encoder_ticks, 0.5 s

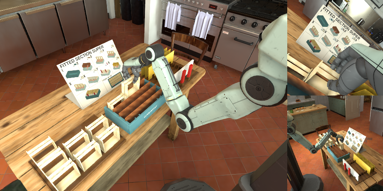R joints -18 23 111 8 -94 -10, 636 231 206, 7 3 -100, 86 51 8, 28, tips 20 32 149, 31 79 150, 9 80 149, -13 51 70. Torso joints 617. Base. Camera -170 447 871, 68 -25 -69, -32 -95 2
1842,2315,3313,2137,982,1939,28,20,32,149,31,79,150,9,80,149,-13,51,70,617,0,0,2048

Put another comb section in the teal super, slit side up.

1838,2325,3251,2131,993,1940,14,20,38,147,30,77,150,8,78,149,-13,51,70,617,0,0,2048
